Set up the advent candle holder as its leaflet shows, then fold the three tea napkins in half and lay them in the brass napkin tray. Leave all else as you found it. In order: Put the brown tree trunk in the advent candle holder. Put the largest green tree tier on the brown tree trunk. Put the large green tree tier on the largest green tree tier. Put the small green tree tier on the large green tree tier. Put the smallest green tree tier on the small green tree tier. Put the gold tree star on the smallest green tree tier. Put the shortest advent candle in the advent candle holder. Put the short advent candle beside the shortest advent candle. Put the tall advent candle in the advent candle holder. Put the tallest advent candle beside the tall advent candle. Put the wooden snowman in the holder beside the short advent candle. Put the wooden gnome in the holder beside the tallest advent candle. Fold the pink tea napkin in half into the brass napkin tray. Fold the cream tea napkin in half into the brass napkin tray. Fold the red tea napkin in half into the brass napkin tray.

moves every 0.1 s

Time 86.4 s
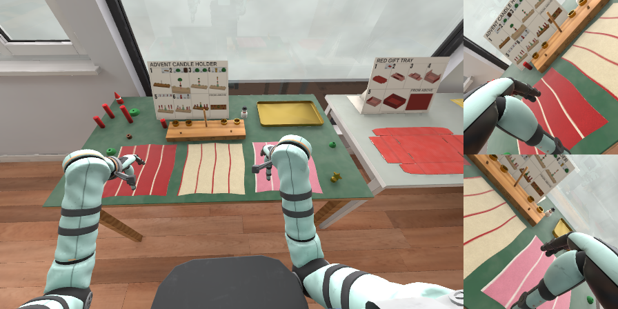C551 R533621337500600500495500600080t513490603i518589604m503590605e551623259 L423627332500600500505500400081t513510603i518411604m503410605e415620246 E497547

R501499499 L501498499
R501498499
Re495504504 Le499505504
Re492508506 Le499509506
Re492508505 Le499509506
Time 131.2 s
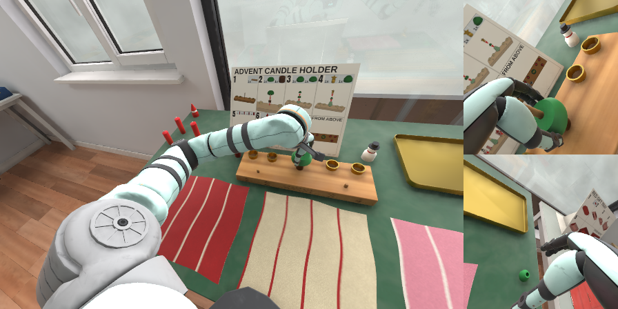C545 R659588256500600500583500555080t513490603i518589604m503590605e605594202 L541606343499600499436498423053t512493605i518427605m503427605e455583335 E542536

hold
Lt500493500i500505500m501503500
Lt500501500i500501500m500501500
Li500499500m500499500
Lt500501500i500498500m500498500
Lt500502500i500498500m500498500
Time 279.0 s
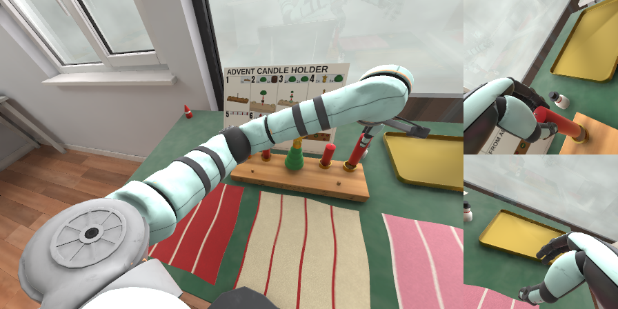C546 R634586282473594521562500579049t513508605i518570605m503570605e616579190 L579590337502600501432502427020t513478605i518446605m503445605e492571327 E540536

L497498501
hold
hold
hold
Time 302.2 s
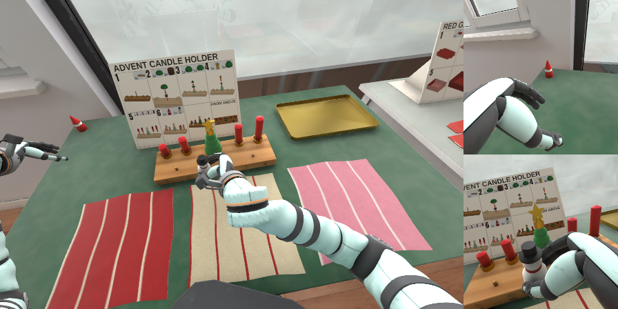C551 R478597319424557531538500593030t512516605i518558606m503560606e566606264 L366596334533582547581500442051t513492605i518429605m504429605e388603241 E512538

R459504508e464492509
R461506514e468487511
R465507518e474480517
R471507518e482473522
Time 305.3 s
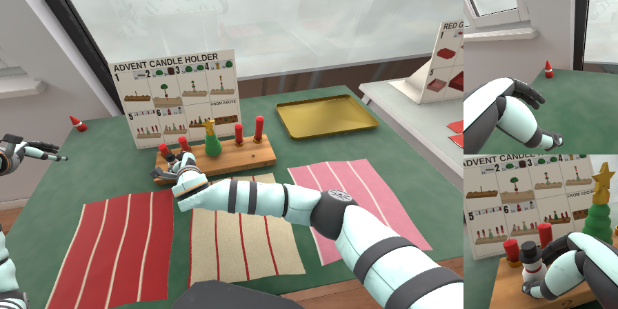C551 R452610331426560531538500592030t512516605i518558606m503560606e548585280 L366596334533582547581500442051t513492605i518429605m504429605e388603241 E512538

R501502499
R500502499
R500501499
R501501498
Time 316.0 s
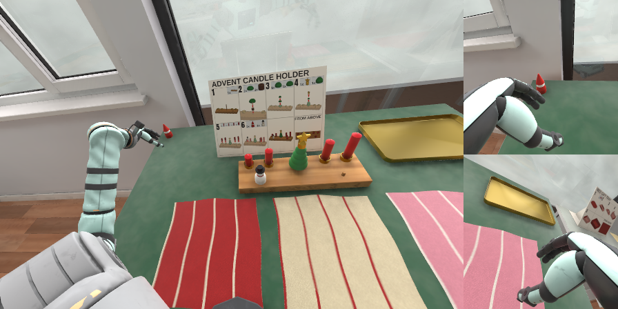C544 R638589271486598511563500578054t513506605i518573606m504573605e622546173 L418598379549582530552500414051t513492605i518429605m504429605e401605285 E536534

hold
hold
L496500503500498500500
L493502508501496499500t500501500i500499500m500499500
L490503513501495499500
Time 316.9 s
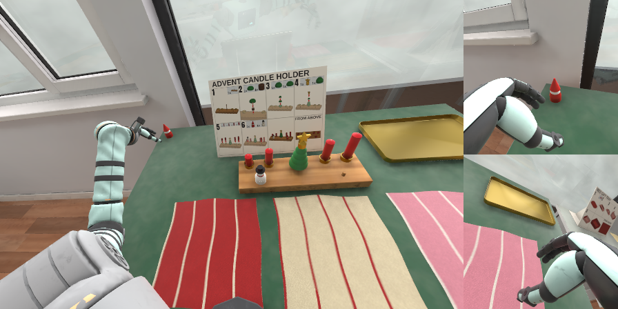C544 R638589271486598511563500578054t513506605i518573606m504573605e622546173 L408603393545580540566500425052t513493605i518428605m504428605e405605291 E536534

L478508527502488499500i500499500
L478508527502488498500
L479509527502488499500
L483512528502488499500
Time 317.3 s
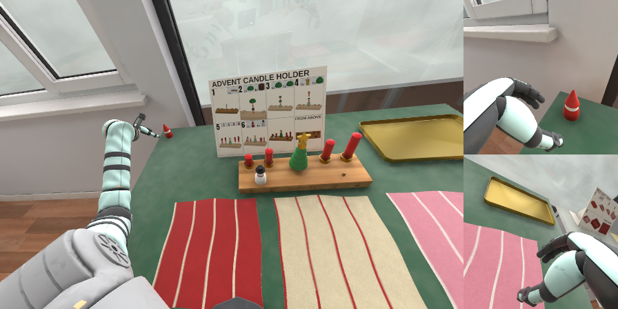C544 R638589271486598511563500578054t513506605i518573606m504573605e622546173 L399608406540578549578500437053t513493605i518428605m504428605e408602299 E536534

L487514527502490499500
L495516521502494500500
L503516515
L505513510
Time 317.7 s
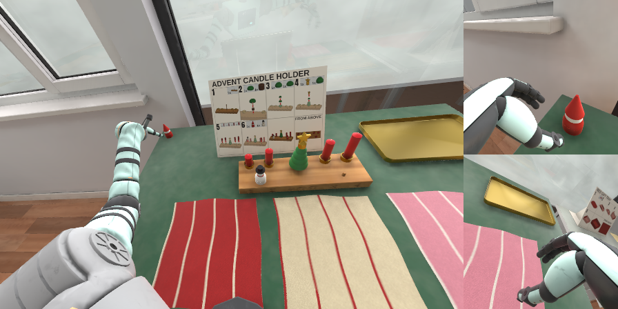C544 R638589271486598511563500578054t513506605i518573606m504573605e622546173 L397616415537577553582500443053t513493605i518427605m504428605e413599306 E536534

L504509506
L503504502
L501499500
hold
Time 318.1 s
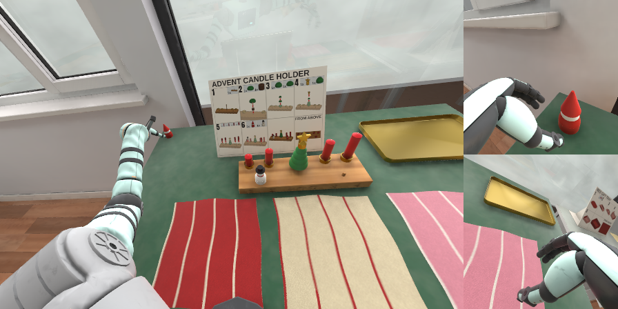C544 R638589271486598511563500578054t513506605i518573606m504573605e622546173 L398618416536577553582500443053t513493605i518427605m504428605e414599307 E536534

hold
L501500500
L502501502
L503502503
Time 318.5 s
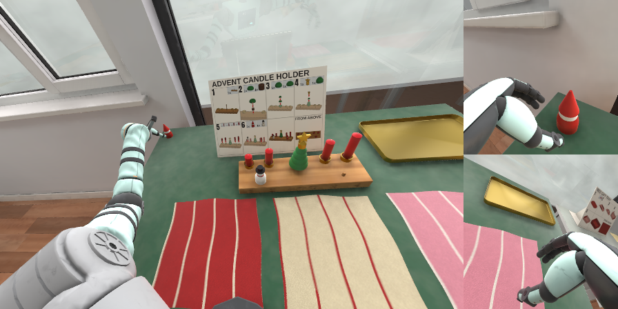C544 R638589271486598511563500578054t513506605i518573606m504573605e622546173 L399618417536576553582500443053t513493605i518427605m504428605e415599308 E536534

L503503504
L504504506
L505505508
L506506508
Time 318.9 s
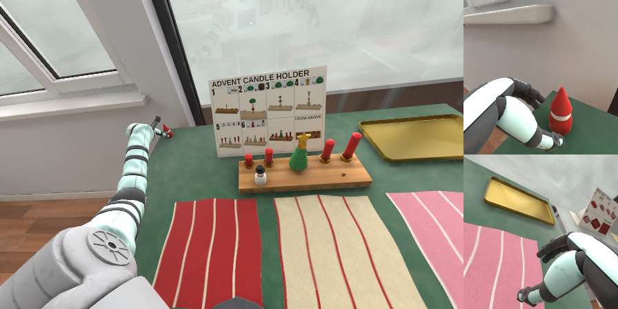C544 R638589271486598511563500578054t513506605i518573606m504573605e622546173 L401621420536577553582500443053t513493605i518427605m504428605e417598310 E536534

L507505508
L506503507
L505501506500499500500
L503500504
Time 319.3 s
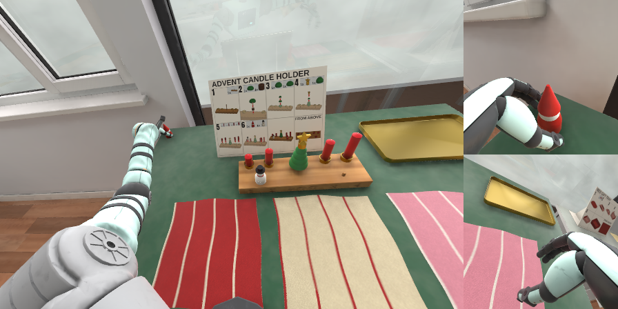C544 R638589271486598511563500578054t513506605i518573606m504573605e622546173 L404624424536577553583500444053t513493605i518427605m504428605e420596314 E536534

L502500503
hold
hold
hold
L501499498
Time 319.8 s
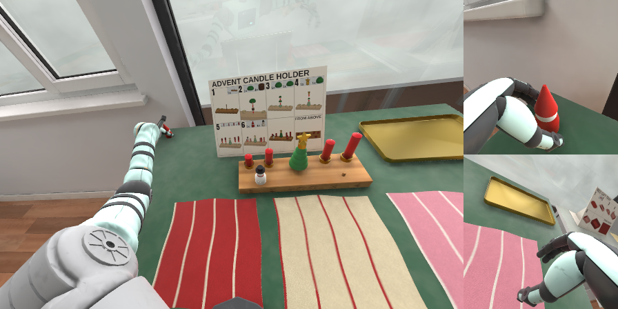C544 R638589271486598511563500578054t513506605i518573606m504573605e622546173 L404624425536577553583500444053t513493605i518427605m504428605e421595315 E536534

L501500498t500498500i500503500m500503500
Lt500496500i500505500m500505500
hold
L500498499t500497500i500505500m500505500
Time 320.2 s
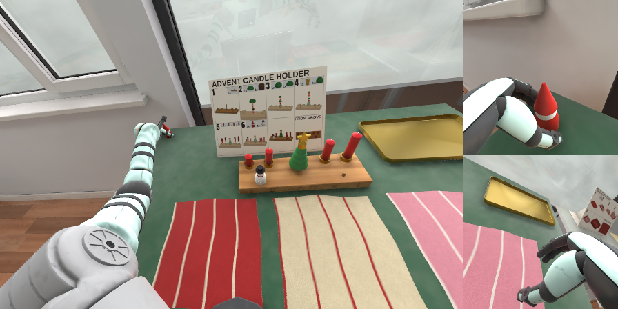C544 R638589271486598511563500578054t513506605i518573606m504573605e622546173 L404624424536577553583500444045t513490605i518432605m504432605e421595314 E536534

Lt500496500i500505500m500505500
Li500505500m500505500
Lt500496500i500505500m500505500
Lt500496500i500505500m500505500
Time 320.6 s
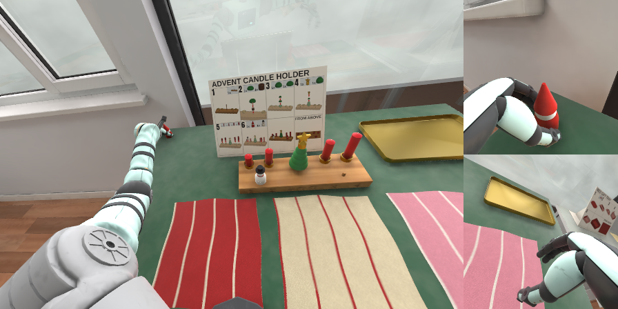C544 R638589271486598511563500578054t513506605i518573606m504573605e622546173 L404624425536577553583500444036t513486605i518438605m504438605e421595315 E536534

Lt500496500i500505500m500504500
Lt500495500i500505500m500505500
Lt500500499i500503500m500499500
Lt500494499i499503499m500501500
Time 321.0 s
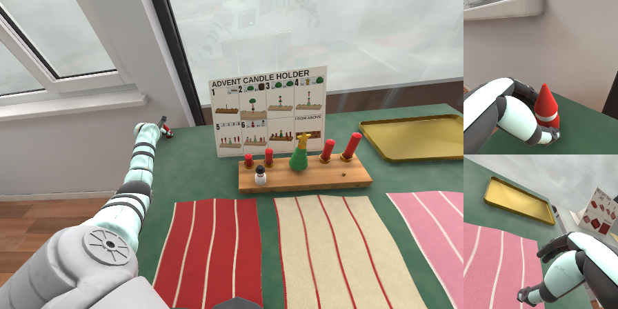C544 R638589271486598511563500578054t513506605i518573606m504573605e622546173 L404624425536577553583500444032t513486605i518441606m504440605e421595315 E536534

Lt501488498i499506499m500502499
Lt501484497i499508498m500505499
hold
Li500510497m500506498
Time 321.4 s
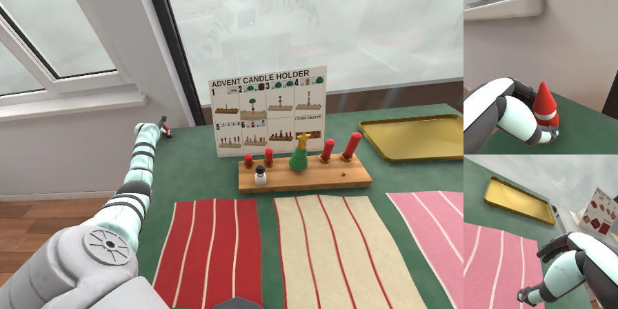C544 R638589271486598511563500578054t513506605i518573606m504573605e622546173 L404624425536577553583500444030t513483604i518441606m504441605e421595315 E536534

hold
hold
L500497499t501486497
L500495499
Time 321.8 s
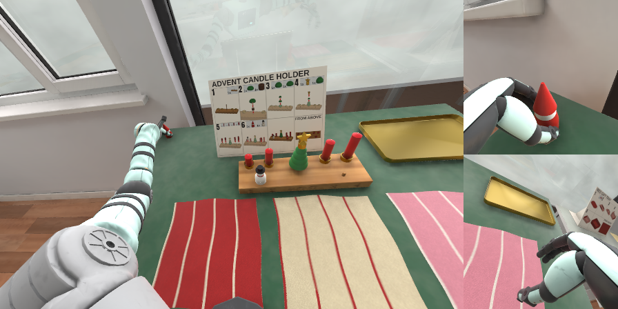C544 R638589271486598511563500578054t513506605i518573606m504573605e622546173 L404624425536577553583500444029t513483604i518442605m504441605e421595314 E536534

L500492498
L500488497
L500482497
L500476496
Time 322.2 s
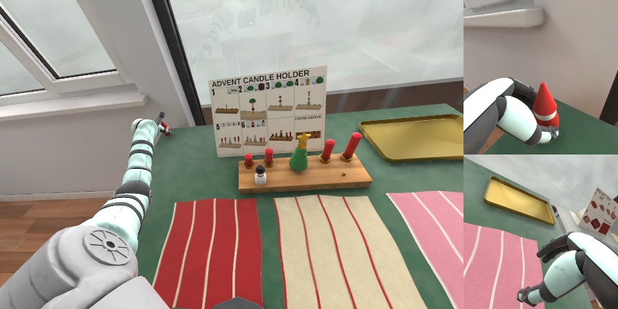C544 R638589271486598511563500578054t513506605i518573606m504573605e622546173 L404618424536577553583500444029t513483604i518442605m504441605e420595314 E536534

L501470492
L503467488500501500500
L507469481500503500500
L510474476500505500500
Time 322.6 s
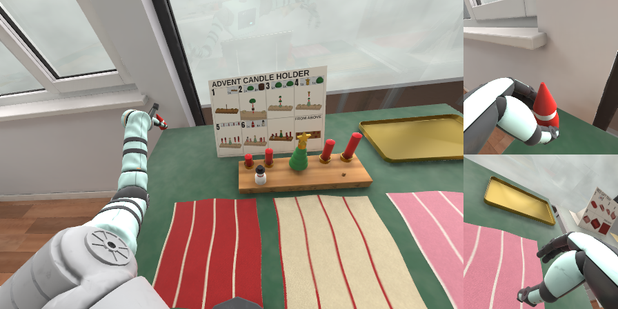C544 R638589271486598511563500578054t513506605i518573606m504573605e622546173 L406605417537577552581501442029t513483604i518442605m504441605e418597312 E536534

L512479472500506499500
L513483470499507499500
L512486473499506500500
L510489478500505500500
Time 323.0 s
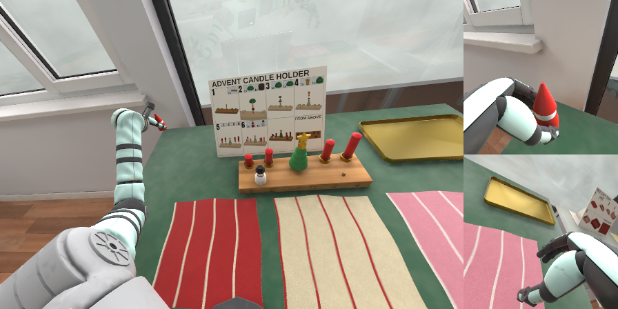C544 R638589271486598511563500578054t513506605i518573606m504573605e622546173 L412599406542577549576500435029t513483604i518442605m504441605e417603305 E536534

L507492484
L505494488499503500500
L503496493
hold
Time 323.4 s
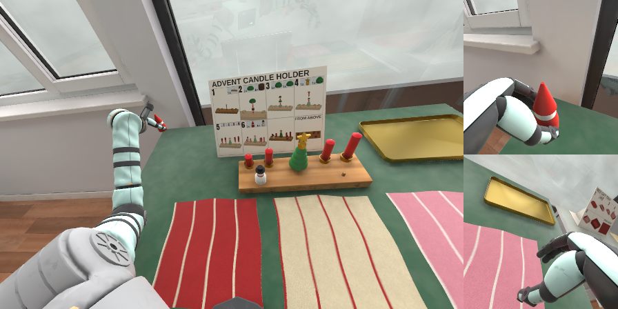C544 R638589271486598511563500578054t513506605i518573606m504573605e622546173 L414597402543577547574500433029t513483604i518442605m504441605e416605303 E536534

L500498499500500499500
hold
hold
B500496502
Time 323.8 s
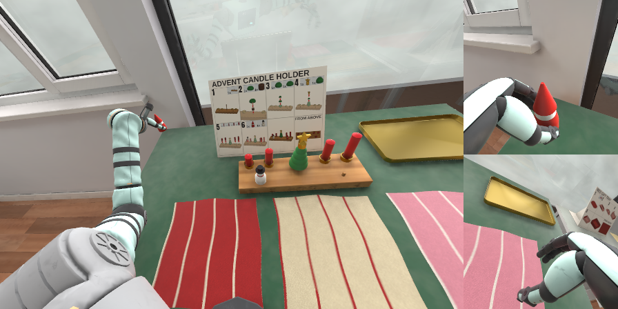C544 R638589271486598511563500578054t513506605i518573606m504573605e622546173 L414597401543577547574500433029t513483604i518442605m504441605e416605303 E536534

B501490506
B502483510
B502475513
B503468516
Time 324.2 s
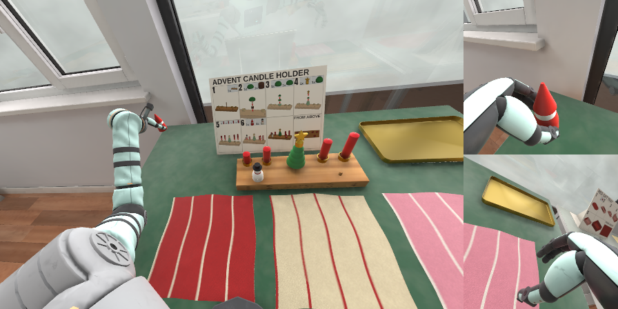C544 R639589270487598511563500578054t513506605i518573606m504573605e621546172 L414597401544577547574499433029t513483604i518442605m504441605e416605303 E536534

B504462520
B504457524
B505451527
B506446529
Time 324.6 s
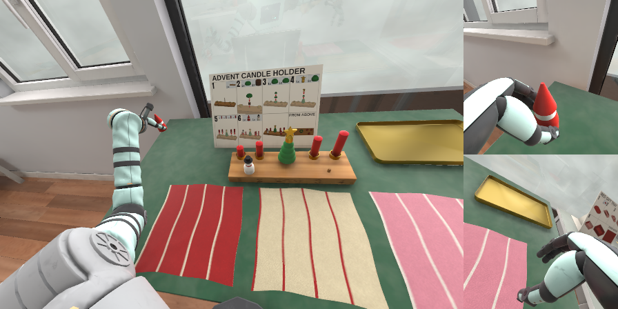C544 R639589271487598511563500578054t513506605i518573606m504573605e619546173 L414597401544577547574499433029t513483604i518442605m504441605e415605305 E536534

B506441532
B507438534
B508435535
B508433536
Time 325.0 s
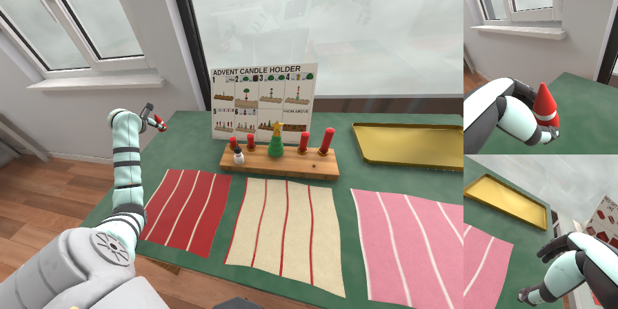C544 R639589271486598511563500578054t513506605i518573606m504573605e618546173 L414597402544577547574499433029t513483604i518442605m504441605e414605306 E536534

B507431537
B508431538
B508431538
B508431537
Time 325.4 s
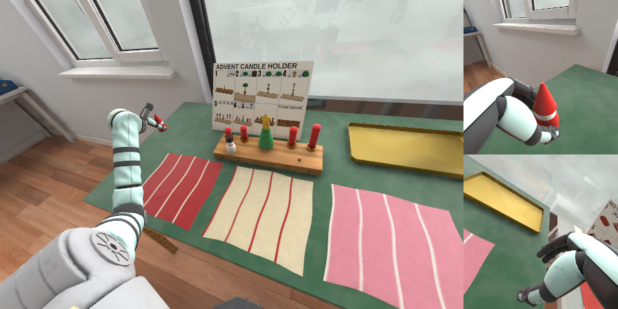C544 R639589271486598511563500578054t513506605i518573606m504573605e622546173 L414597402544577547574500433029t513483604i518442605m504441605e416605303 E536534

B508433536
B507436535
B507439533
B506443531
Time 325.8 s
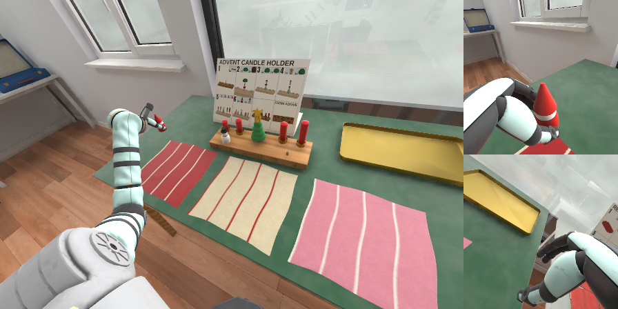C544 R638590271486598511563500578054t513506605i518573606m504573605e621546173 L414597402543577547574500433029t513483604i518442605m504441605e416605303 E536534

B505447529
B505452526
B505458523
B504463520
